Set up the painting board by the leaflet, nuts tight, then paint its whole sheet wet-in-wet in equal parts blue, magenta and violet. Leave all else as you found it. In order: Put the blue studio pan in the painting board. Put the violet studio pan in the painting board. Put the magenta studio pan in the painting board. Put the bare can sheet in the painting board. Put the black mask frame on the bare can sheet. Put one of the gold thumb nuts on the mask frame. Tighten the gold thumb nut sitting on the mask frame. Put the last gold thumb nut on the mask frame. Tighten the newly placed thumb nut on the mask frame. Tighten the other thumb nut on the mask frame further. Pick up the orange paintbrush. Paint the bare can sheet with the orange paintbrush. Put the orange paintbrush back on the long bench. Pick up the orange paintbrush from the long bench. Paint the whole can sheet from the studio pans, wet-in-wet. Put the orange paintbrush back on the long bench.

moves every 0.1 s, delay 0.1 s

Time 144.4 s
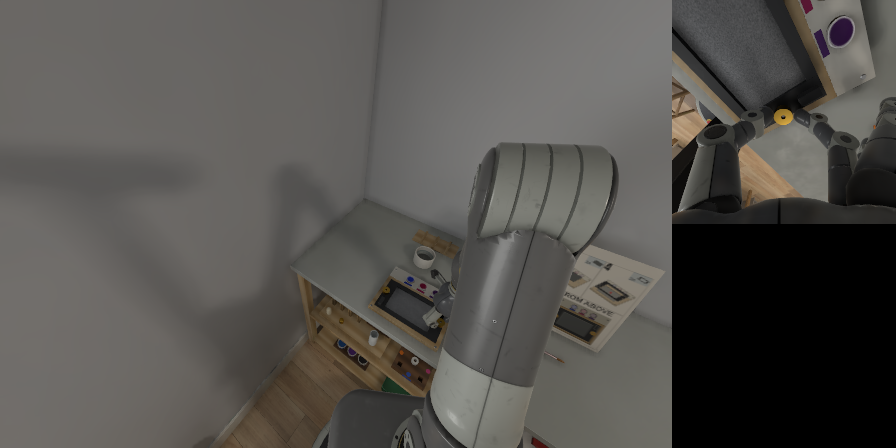C543 R585689338502600500595498530027t500473676i530623658m500524679r470623658e548537298

Ri500501499r500501499
R500500499500504500500t500504500i500501499m500495500r500501499
R500500499500525500500t500505500m500494500
R500500500500547500500m500494499
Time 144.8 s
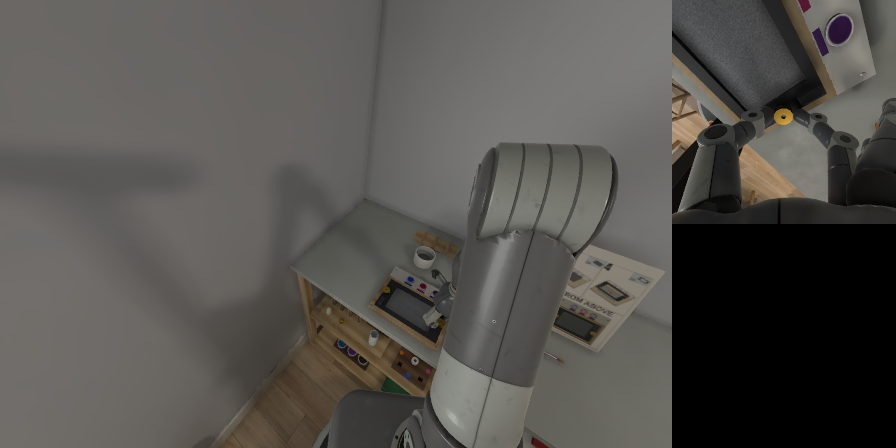C543 R585689337502600500599498514023t500475676i530624657m500521679r470624657e547537299

R500500501500556500500t500501500m500497499
R500500500500558499500t500504499i500498502m500492497r500498502
R500500500500558499500t500507497i500493506m500486495r500493506
R499500500500557500500t500510496m500484493
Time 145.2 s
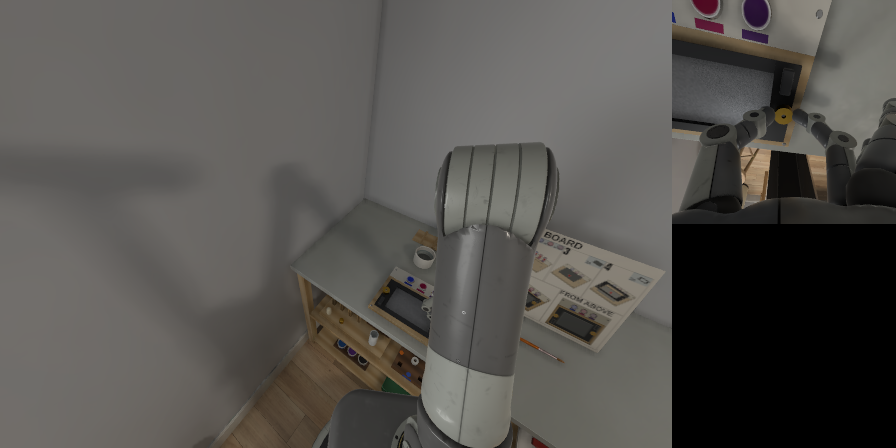C543 R585689337502600499574498432021t500476676i530623659m500521679r470623659e538539304

R499500500500557500500i500492506m500484494r500492506
R499500500500553500500i500492506m500483494r500492506
R499500500500533500500i500492506r500492506
R499499500500511500500t500509497i500492505r500492505
